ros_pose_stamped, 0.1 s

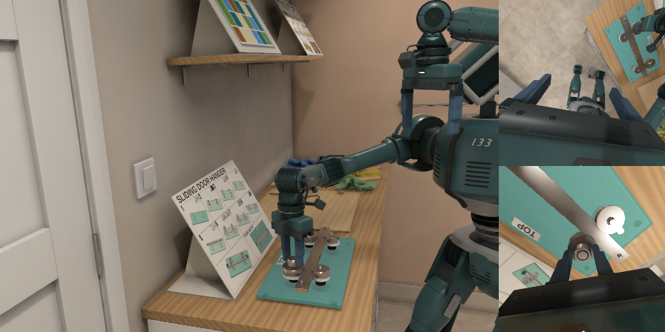R 578 -99 80, 0 1 -100, -22 98 1, 38. L 389 148 434, 0 0 -100, 0 -100 0, 110. Base. Camera 1065 803 570, -38 -90 -23, -92 40 -5
right_pose: {position: {x: 0.5781, y: -0.0991, z: 0.0797}, orientation: {x: 0.111, y: -0.994, z: -0.005, w: 0.000}}
right_gripper: {position: 0.0383}
left_pose: {position: {x: 0.3892, y: 0.1481, z: 0.4338}, orientation: {x: 1.000, y: 0.001, z: 0.000, w: 0.000}}
left_gripper: {position: 0.1100}
base: {forward: 0.0000, left: 0.0000, turn_left: 0.000}

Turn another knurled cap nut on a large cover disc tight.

right_pose: {position: {x: 0.5776, y: -0.0986, z: 0.0798}, orientation: {x: 0.352, y: -0.936, z: -0.004, w: -0.004}}
left_pose: {position: {x: 0.3892, y: 0.1480, z: 0.4341}, orientation: {x: 1.000, y: 0.000, z: 0.000, w: 0.000}}
base: {forward: -0.0001, left: -0.0001, turn_left: 0.000}
